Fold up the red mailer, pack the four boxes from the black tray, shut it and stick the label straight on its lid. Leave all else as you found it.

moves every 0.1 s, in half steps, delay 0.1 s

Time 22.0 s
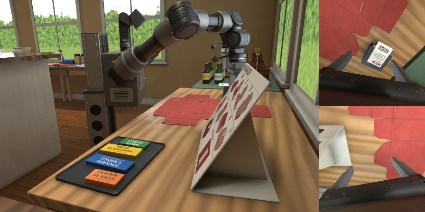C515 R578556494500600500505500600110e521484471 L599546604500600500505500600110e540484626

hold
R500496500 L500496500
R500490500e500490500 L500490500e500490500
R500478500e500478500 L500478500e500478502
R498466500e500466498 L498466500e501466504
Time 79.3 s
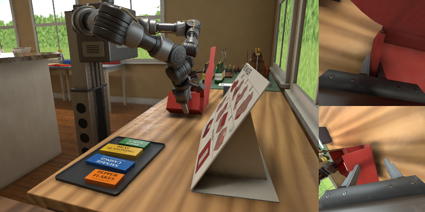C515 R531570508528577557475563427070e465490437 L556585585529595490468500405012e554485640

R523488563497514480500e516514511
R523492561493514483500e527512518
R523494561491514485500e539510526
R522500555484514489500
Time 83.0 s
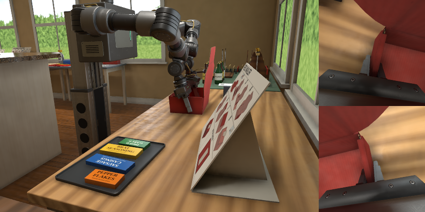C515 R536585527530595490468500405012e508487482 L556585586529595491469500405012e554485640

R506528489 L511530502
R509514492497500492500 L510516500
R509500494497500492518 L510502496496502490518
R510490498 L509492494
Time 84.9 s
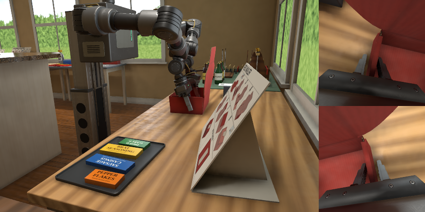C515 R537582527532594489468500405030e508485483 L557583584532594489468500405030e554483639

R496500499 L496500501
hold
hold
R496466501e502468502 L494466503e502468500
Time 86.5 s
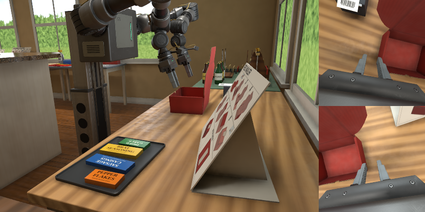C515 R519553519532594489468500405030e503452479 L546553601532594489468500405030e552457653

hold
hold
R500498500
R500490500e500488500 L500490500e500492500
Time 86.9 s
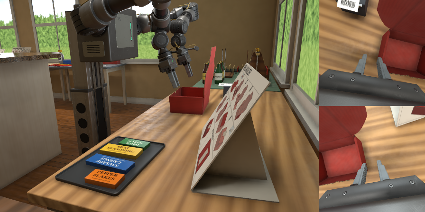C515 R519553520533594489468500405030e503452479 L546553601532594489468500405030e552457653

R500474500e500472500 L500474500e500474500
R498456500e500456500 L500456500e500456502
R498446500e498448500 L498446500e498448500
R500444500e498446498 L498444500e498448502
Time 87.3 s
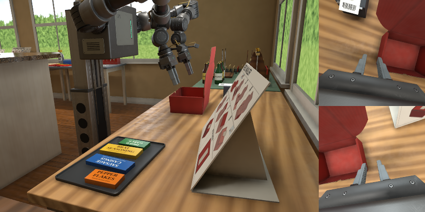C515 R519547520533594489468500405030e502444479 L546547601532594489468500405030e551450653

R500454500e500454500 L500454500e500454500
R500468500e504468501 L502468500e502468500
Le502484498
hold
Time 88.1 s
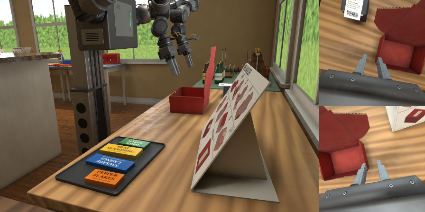C515 R519538520533594489468500405030e503438479 L546538601532594489468500405030e552443653

R492506477502506500500
R482518444506514501500
R471528416514536500500
R465530403522562500500
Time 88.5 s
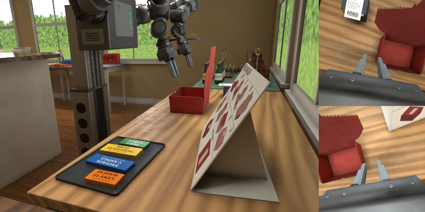C515 R516541511531594490458504409030e497441468 L547538602532594489468500405030e552443653

R460530399526578499500e418528389
R458526402528584499500e407526397 L498500500
R457524406527584501500
R457524408525584502507e388540406
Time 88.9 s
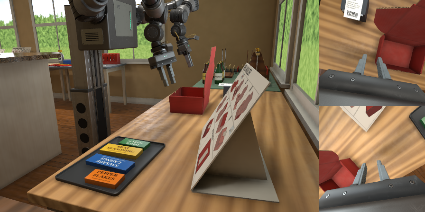C515 R509546494527596491421517441030e485446452 L546538601532594489468500405030e552443653

R455524406523584502500e384546417
R452522403523586502511
R451520405521586502500
R451520407519586503506
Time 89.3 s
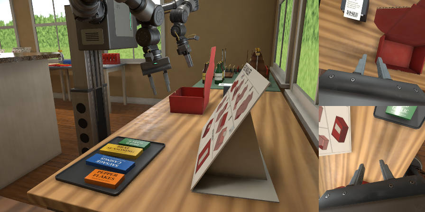C515 R499551472520598493402520505044e456455432 L546538601532594489468500405030e552443653

R449518407519586503500
R449518407517586503506e389532471
R449518405515586505500e401528481
R447518406515586505506e413518489
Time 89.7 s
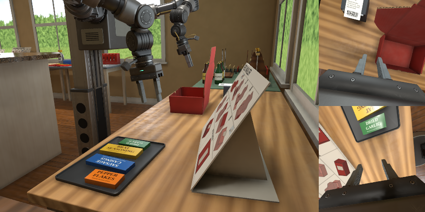C515 R489555454514599495422514562055e434461426 L546538601532594489468500405030e552443653

R447516408513586506500
R447516408511588506500
R448516410509586506500
R447516408509586506500
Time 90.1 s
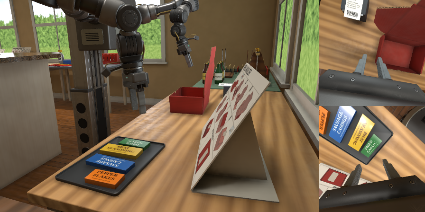C515 R480558438508600498464505593061e423462425 L546538601532594489468500405030e552443653

R447516408507586507500
R447518408505588507500
R448518410503578508500
R450518413503562506500
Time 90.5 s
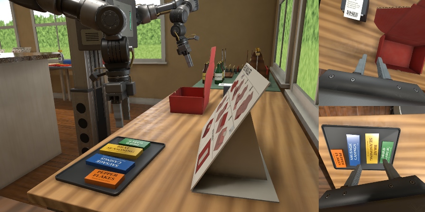C515 R468562417502600500529500596061e413465425 L546538601532594489468500405030e552443653

R459522426501538504500
R468532447
R482528469e508500499
R492514487498500500500
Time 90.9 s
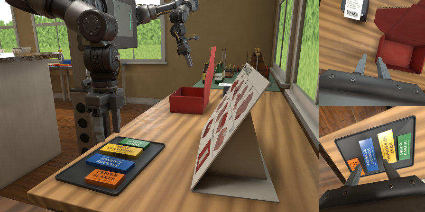C515 R461568406500600501544500590061e413466425 L546538601532594489468500405030e552443653

R502500498
hold
hold
hold
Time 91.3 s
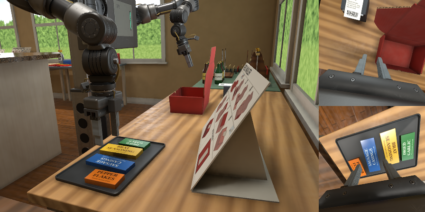C515 R461568405500600500545500589061e413466425 L546538601532594489468500405030e552443653

R500538498
R501574496
R499592496
R502578498
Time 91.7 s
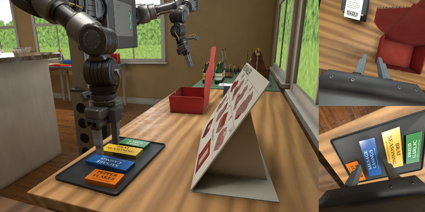C515 R461579405500600500544500590061e419469425 L546538601532594489468500405030e552443653

R500552500
R500528500
R498510502
hold
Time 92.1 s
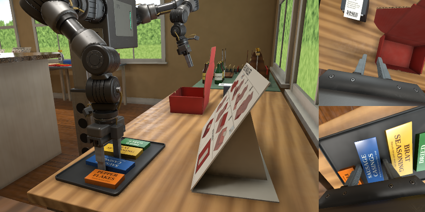C515 R462587405500600500544500590061e423473425 L546538601532594489468500405030e552443653

hold
R500500500500500500477
hold
hold
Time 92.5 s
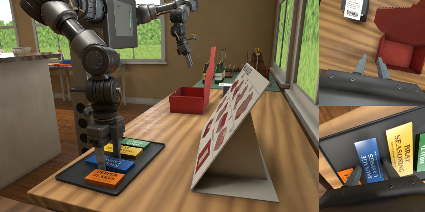C515 R461587405500600500544500590049e423473425 L546538601532594489468500405030e552443653

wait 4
R500498500
hold
hold
R500498500
hold
hold
hold
R506468513
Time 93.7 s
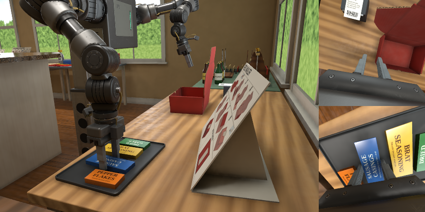C515 R461586405500600500544500590049e423473425 L546538601532594489468500405030e552443653

R516438532500498500500
R536432567500492500500
R550450599500484500500
R563464619500470500500
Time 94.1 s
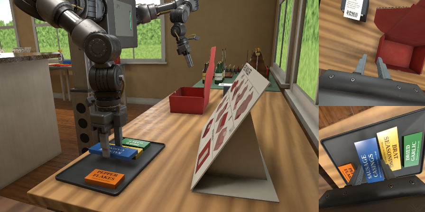C515 R466576413500600499542500591049e419469425 L546538601533594489468500405030e552443653

R566472622502458502500
R567474626502452502500
R565474625502452500500e582490506
R563474627500450500500
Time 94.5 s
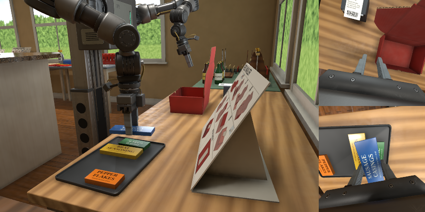C515 R479571438500600500515500599049e431468425 L546538601532594489468500405030e552443653

R563474625500450500500
R565476627500450500500
R565476625502452500500e618492536
R565476625502452500500e626486549
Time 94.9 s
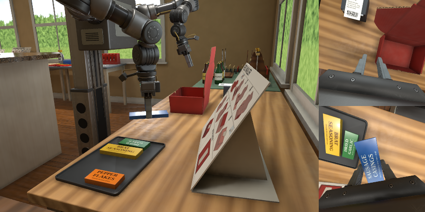C515 R491566462501600500481501598049e453466430 L546538601532594489468500405030e552443653

R563476625500452502500
R565478625500450500500
R565480627500450500500
R565480627502450500500
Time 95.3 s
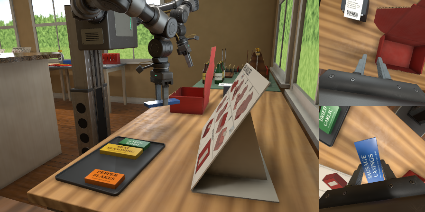C515 R504561487500600500449500586049e478464444 L546538601532594489468500405030e552443653

R565482627502452500500e607486601
R565484627500452500500
R565484629500450500500
R565484629500450500500
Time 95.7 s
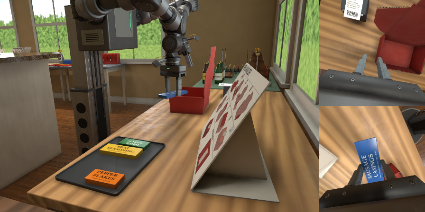C515 R517558512500600500424500565049e498462465 L546538601532594489468500405030e551443653

R565488625500452498500
R565492625500458498500e562492623
R562492621502466498500e548492624
R559494616502480500500e539496617
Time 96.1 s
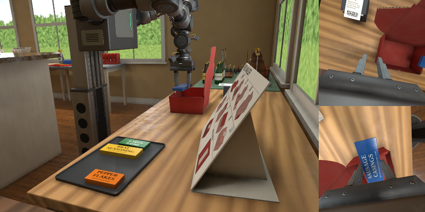C515 R530556537500600500407500538049e511460489 L546538601532594489468500405030e552443653

R550500601e527504607
R542504578e519506584
R528514554500500498500e513514561
R515514528
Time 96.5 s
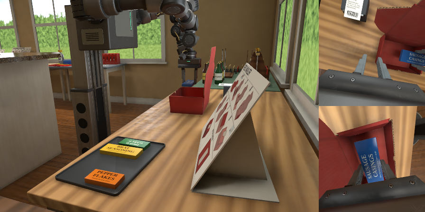C515 R539556556499600500405499532049e515462507 L546538602532594489468500405030e552443653

hold
hold
hold
hold
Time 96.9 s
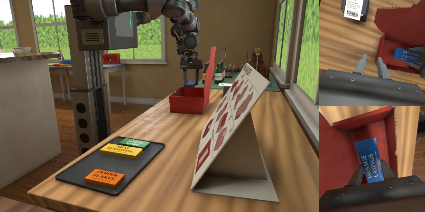C515 R541558558500600500405500532049e515463509 L546538601532594489468500405030e552443653

R498534498
R498570498
R498592498
R500590498
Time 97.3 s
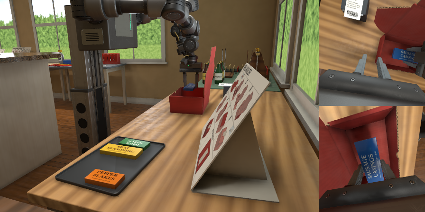C515 R540566558500600500405500532049e515471510 L546538601532594489468500405030e552443653

R500588500
R498584500
R500562500
R500536500500500500517e496520511
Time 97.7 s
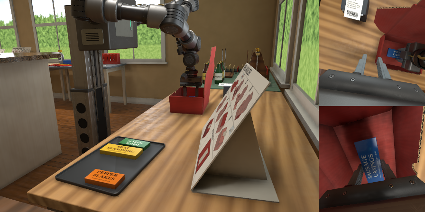C515 R540583558500600500405500532049e514483513 L546538601532594489468500405030e552443653

R500514498500500500500
hold
hold
hold
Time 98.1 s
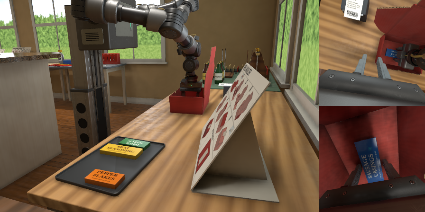C515 R540587558500600500405500532066e514484514 L546538601532594489468500405030e552443653

hold
R500470500
R500436500
R500404500
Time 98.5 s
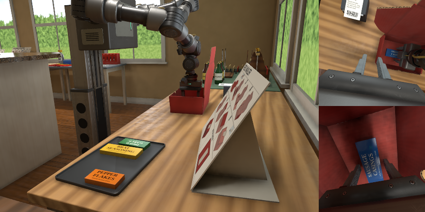C515 R540581558500600500405500532066e514480512 L546539601532594489468500405030e552443653

R495396495
R480402469500508500500e501428449
R461424438500516500500e489442417
R441456405500530502500e476466388 Le500498500
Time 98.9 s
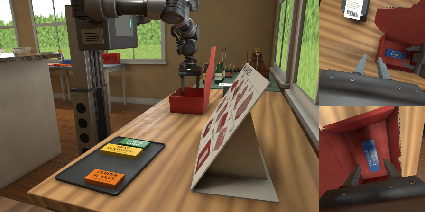C515 R537562552501600500407501537066e514466502 L546539602532594489468500405030e552443653

R427480385500540502500e463488372
R419494374500548502500e452498366
R417498376500548502500e443502370
R418500378500548502500e434504376
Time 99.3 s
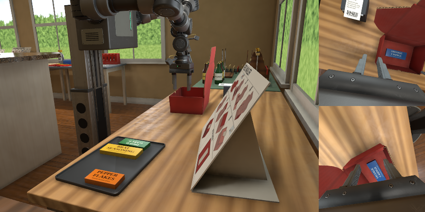C515 R522559529501600500422500562066e506465477 L546539601532594489468500405030e552443653

R418502378500550502500e422506380
R417504376500550500500e410502382
R417506374500550500500
R418506378500548502500
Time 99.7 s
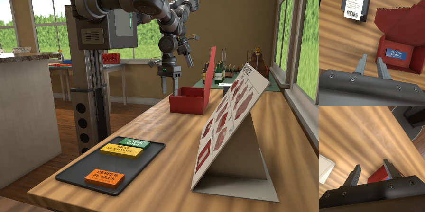C515 R506560505501600500447500585066e488465453 L546539601532594489468500405030e552443653

R418504378500548502506
R418506380500548502500
R418508382498548500500e358498419
R418508378498548500500e350492433
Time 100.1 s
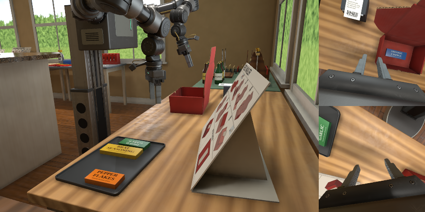C515 R490561481500600500478500598072e461466434 L546538601532594489468500405030e552443653

R418506380500548500500
R418506378500550500500
R418506380500548500500
R418506378498548502500
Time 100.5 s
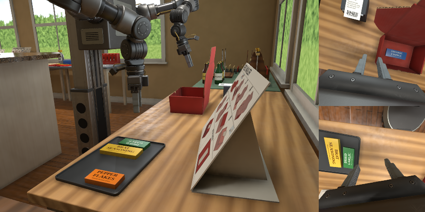C515 R474563457501600501511499599072e429466425 L546538601532594489468500405030e552443653

R420506382498546502500
R426508391498536500500
R434510404500524500500
R449520428500512500500
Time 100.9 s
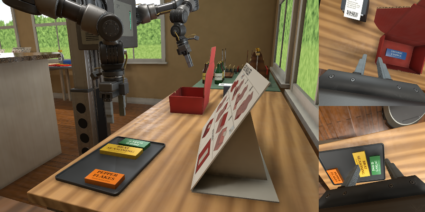C515 R459564435500600501536499593072e406466426 L546538601532594489468500405030e552443653

R465528449
R483522474
hold
hold
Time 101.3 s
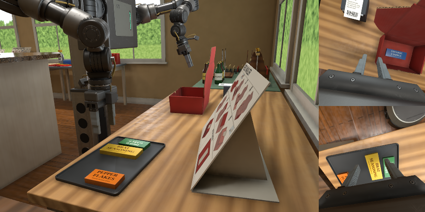C515 R454568428500600501538499593072e402467427 L546538601532594489468500405030e552443653

R500498500
hold
R500520500
R502556502
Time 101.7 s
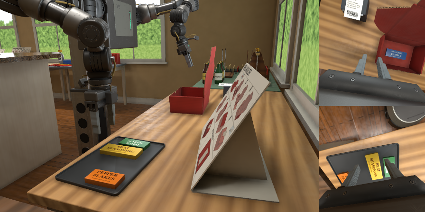C515 R454569428500600500538500593072e403467427 L546538601532594489468500405030e552443653

R502580500
R502582500
R500564500
R498538502
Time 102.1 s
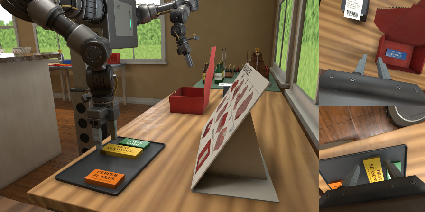C515 R455584428500600500537500593072e411471426 L546538601532594489468500405030e552443653

R500516500
hold
hold
hold
R500500500500500500468
